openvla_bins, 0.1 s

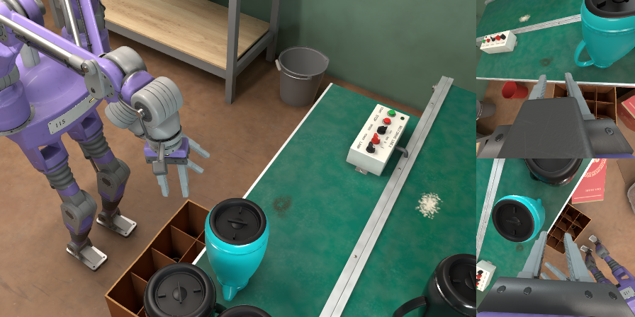R -133 68 1017, 4 71 70, -100 -3 9, 32. L -94 8 1221, 70 51 50, -33 85 -41, 35. Camera 1175, 5 -67 -74

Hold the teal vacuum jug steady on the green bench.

139 131 132 126 106 104 101 124 144 129 122 134 118 110
